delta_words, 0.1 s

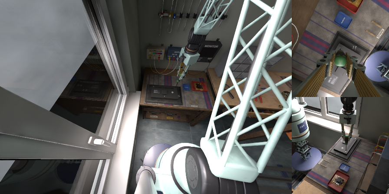R 315 638 641, 0 100 0, 29 0 -96, 30. Camera 882, 0 84 54, 100 0 0

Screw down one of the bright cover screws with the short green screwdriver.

R right 1 down 3 near 1 tipaway 1 cw 21 close 30
